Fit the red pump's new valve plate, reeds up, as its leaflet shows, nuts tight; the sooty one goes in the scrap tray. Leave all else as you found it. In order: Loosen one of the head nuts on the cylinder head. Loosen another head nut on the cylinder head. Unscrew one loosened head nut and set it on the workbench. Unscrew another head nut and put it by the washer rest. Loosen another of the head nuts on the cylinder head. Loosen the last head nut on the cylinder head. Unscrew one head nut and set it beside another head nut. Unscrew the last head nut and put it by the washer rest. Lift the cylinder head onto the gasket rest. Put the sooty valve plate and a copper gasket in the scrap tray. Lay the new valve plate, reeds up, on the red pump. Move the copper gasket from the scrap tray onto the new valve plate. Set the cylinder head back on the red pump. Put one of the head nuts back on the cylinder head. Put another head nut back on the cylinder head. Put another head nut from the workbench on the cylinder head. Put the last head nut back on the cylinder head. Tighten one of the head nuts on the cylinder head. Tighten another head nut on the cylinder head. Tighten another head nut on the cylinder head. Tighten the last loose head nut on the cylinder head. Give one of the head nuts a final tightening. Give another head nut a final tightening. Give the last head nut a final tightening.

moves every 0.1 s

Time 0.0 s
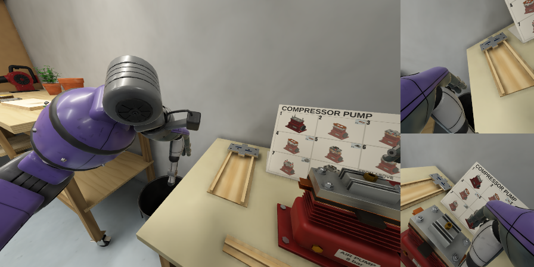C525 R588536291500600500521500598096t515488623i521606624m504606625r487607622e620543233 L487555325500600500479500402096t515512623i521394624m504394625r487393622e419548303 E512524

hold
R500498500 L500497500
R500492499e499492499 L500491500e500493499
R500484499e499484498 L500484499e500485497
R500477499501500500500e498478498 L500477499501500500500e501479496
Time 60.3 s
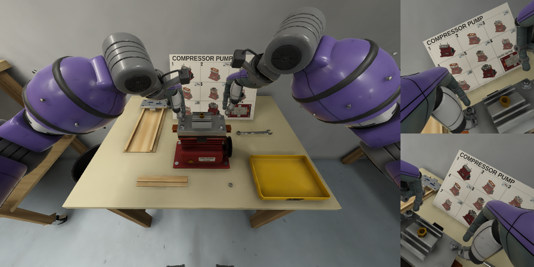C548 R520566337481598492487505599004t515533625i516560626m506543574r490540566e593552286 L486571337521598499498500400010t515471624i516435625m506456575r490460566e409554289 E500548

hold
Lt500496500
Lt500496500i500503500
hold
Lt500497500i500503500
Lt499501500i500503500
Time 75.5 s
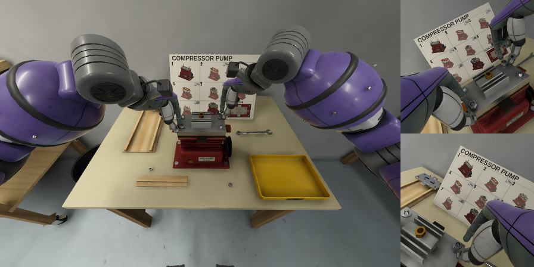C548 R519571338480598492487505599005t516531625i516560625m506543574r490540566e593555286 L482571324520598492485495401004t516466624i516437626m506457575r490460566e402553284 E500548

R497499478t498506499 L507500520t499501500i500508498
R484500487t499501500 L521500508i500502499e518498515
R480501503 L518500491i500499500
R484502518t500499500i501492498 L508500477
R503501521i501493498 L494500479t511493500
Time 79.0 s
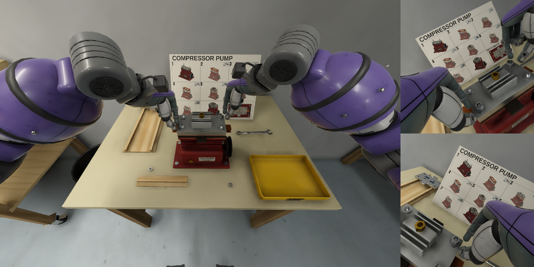C548 R521570337480598493487505599003t515534624i516561626m506543574r490540566e595554284 L481571325520598492485495401003t515467624i516441625m506457575r490460566e401553283 E500548

Rt501497501i500502500 Lt500501500i500498500
R496499499501501500500t500496501i499504500 L501499500501503501500
R491497498503503500500 L502498500501506500500t499502500i499497500
R488498498503504500500 L504497500501511500500t500503500i499496500
R488502498503503501500 L505497499502517499500t500502500i500498500
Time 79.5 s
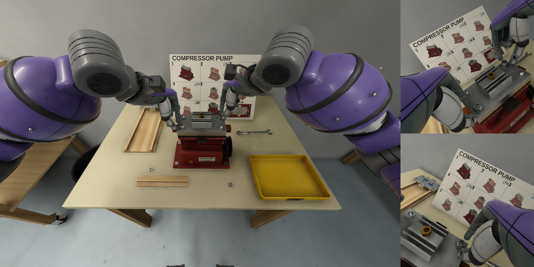C548 R517570337480598496491502600009t515530625i515564625m506543574r490540566e593554286 L482570325519598491474496404007t515469624i515437625m506456575r490460566e401553283 E500548

R492504499i500501500 L507498499503519499500t500503500i500497500
R497503499501501500500 L509501499503519499500
L509502499502516499500t500501500
Rt500503500i500499500 L506503499501511499500t500499500e499499499
Rt500507500i500495500 L503502500501506500500t500495500i500503500
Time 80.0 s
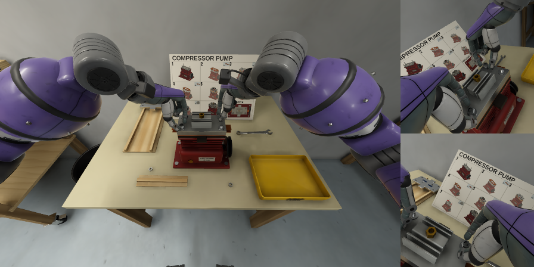C548 R516571336479598498492500600008t515531625i515564625m506543574r490540566e592556286 L485570325517598490449500414010t515471624i515435625m506456575r490460566e400553282 E500548

L500501500500502500500
Rt500506500i501495500 Lt500496500i500503500
Rt500502499i501494500 L500500500t500496500i500504500
Rt501506498i501495498
Rt501511496i501490496m500500497r500500498 Lt500496500i500504500
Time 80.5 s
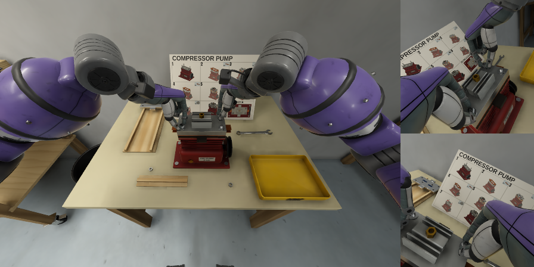C548 R516571336479598498492500600001t515535625i516559626m506543574r490540566e592556286 L485571325517598490448500415002t515465624i516440625m506457575r490460566e400553282 E500548

Rt502517494i502486494r500500497 Lt500499499i500501499m500500499
Rm500500497 Lt501493498i501506498m500500498r500500499
Rt501515495m500500497r500500497 Lt501488496i502511496m500500497r500500497
Rm500500497r500500497 Lt501486496i502513496m500500497
Rm500500497 Lm500500497r500500497
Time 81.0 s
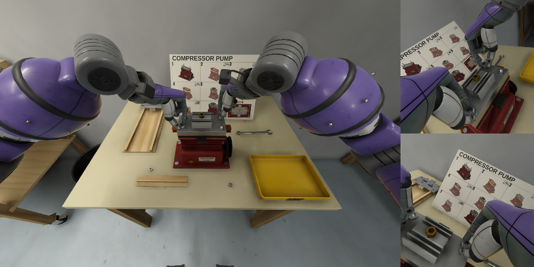C548 R516571336479598498492500600000t515536624i516559625m507544569r490540561e592556286 L485571325517598490448500415000t515464624i516441625m506456572r490460563e400553282 E500548

Rt502515495m500500497r500500497 Lm500500497r500500497
Lm500500497
Rm500500497r500501497 Lm500500497r500500497
hold
Rm500500497r500501498 Lt502487495m500500497r500499497
R500500501
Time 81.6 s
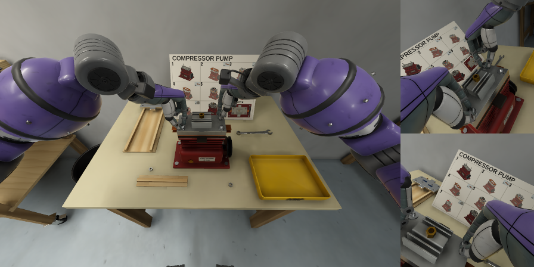C548 R516571336479598498492500600000t515536624i516559625m507544565r490542557e592556286 L485571325517598490448500415000t515464624i516441625m507456567r490459558e400553282 E500548

hold
R501500501m500501498r500501499 Lm500500497r500499498
hold
hold
Lm500499499r500499500
R500499501 L500499500
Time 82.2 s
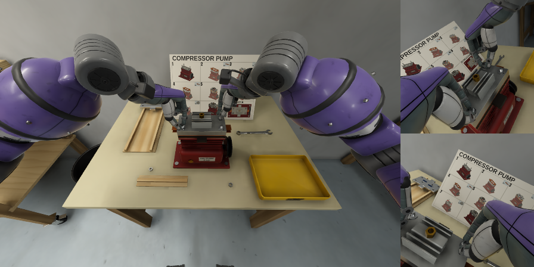C548 R516571336479598498492500600001t515536624i516558625m507545562r490543556e592556286 L485571325518598490448500415000t515464624i516441625m507456563r490458556e400553282 E500548

hold
hold
R500499500 L500499500
hold
R500499501 L500498500
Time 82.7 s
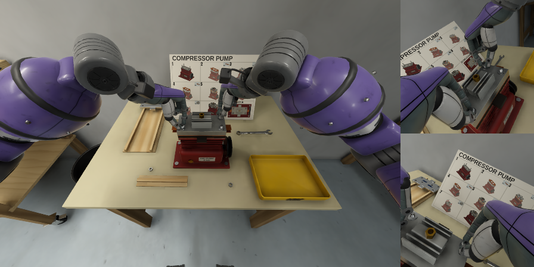C548 R516571336479598498492500600001t515536625i516558625m507545562r490543556e592555286 L485570325517598490448500415001t515464624i516441625m507455563r490457556e400553282 E500548

hold
R500499500
hold
R500498500 L500498500
R500496500 L500496500
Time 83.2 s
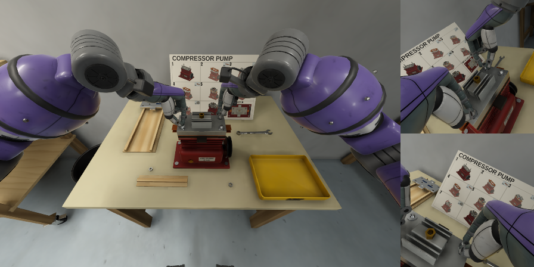C548 R516570336479598498492500600001t515536624i516558625m507545562r490543556e592555286 L485569325518598490448500415000t516458622i516445624m507455563r490457556e400552282 E500548

R501488498 L499491499t500496499i501505498
R503481494500498500500 L494483496500501500500t500495499i501506498
R510483484500490500500 L480485489500506500500t500495498i501507497
R517492475500482500500 L465494482500511500500t500493498i501508497
R496502505500504500500 L508502503500497500500t499502502i500499502m499501511r500503510
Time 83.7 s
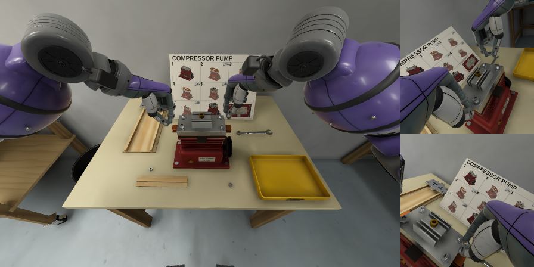C548 R521564330480598496479500598001t515536624i516558625m507545562r490543556e597552283 L476564320517598489441501419000t516457622i517446624m507455563r490457556e394549277 E500548

L526503512500492500500
R491504513 Lt500501502i500500502
Lt500498501i500504500m500500503
Lt500498500i500504499
L499501501t500496499i501505498
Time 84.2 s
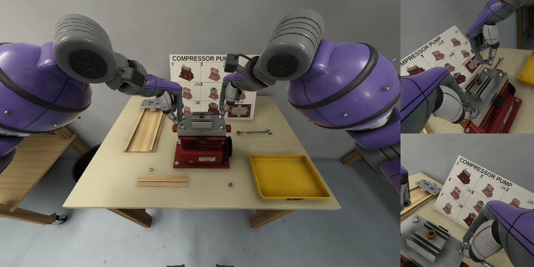C548 R517565335479598498490500599001t515536624i516558625m507545562r490543556e592553287 L484565324517598490447500415000t515459625i516447626m506456574r490460566e399550283 E500548

L497507507497500501500t500500499i500501499
L495511509496501502500t500502500i500499500
R500500500 L496513507497501502500t500508500i499493500
L499512505498499501500
L505507507499495500500t500506500
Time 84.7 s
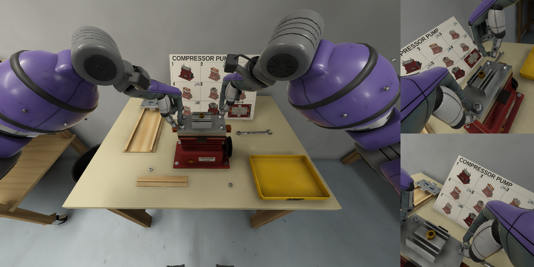C548 R517565335479598498490500599001t515536624i516558625m507545562r490543556e592553287 L482570327515598485448495415001t515465624i516441625m506456574r490460566e400552282 E500548

L511502507500493500500
L518499500
L518499489501497500500
L508500478500495500500
L496500475500494499500t511495500
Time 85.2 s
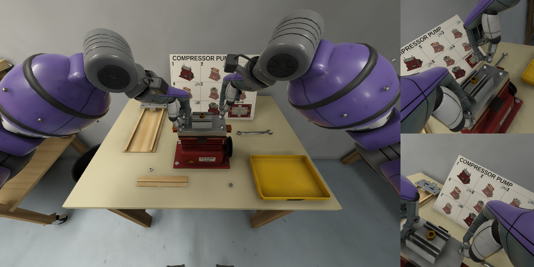C548 R517565335479598498490500599001t515536624i516558625m507545562r490543556e592553287 L488570322516598487456495410005t513468625i516440625m506456574r490460566e404553285 E500548

L482500490500495500500
L479500506500497500500t501499500
L487501522500494501500
L496501528500491501500t499501500i498504499
L505501520
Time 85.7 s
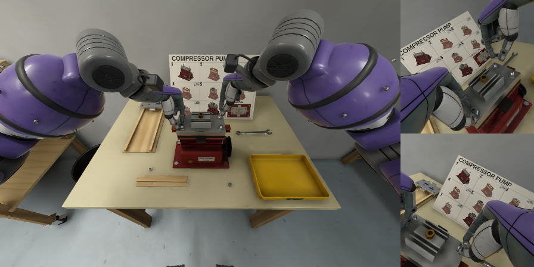C548 R517565335479598498490500599001t515536624i516558625m507545562r490543556e592553287 L485570327518598488464495407008t515471625i516440626m506456574r490460566e402553284 E500548

L517500498500496500500i499501500e513498512
L511500481501494501500t501494499
L497500477500493500500t504491499
L482500487500495500500t502496500
L477500501t500499500
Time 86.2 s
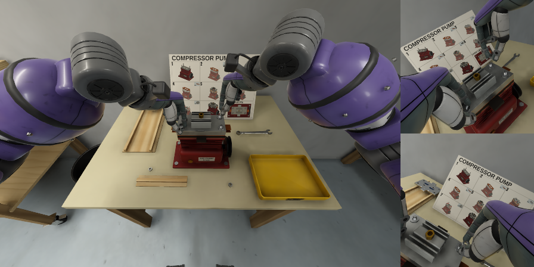C548 R517565335479598498490500599001t515536624i516558625m507545562r490543556e591553287 L485570320520597490471496405006t515466625i517433627m506456574r490460566e401552284 E500548

L479501513t500501500
L480501519i498508498
L482501516i497509497
Li500505498
Li499500500
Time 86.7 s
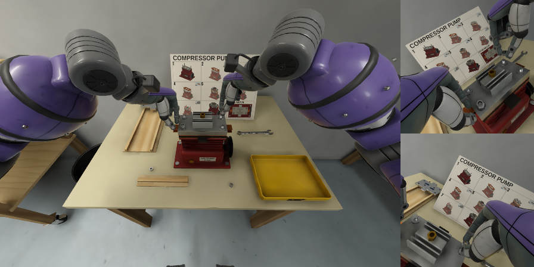C548 R517565335479598498490500599001t515536624i516558625m507545562r490543556e592553287 L481570326519598490472495404002t515467624i516442625m506456574r490460566e399552282 E500548

hold
Li500498501
Lt500501500i500498500
L502499500500503500500t500502500i500498500
L504497500501507500500t500501500i500499500
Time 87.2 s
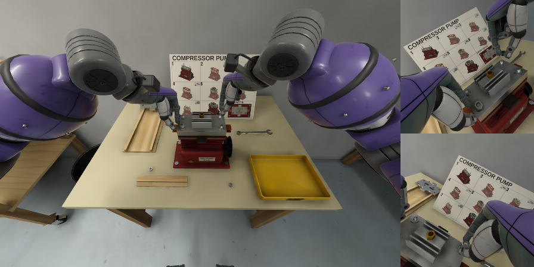C548 R517565335479598498490500599001t515536624i516558625m507545562r490543556e592553287 L481570325518598489469495405005t515468624i516439625m506456574r490460566e399552282 E500548

L507498499502511499500t500504500i499496500
L509499499503515499500
L509502499502515499500
L508504499502511499500
Rt503515495i502488496r500501500 L505504499501506499500
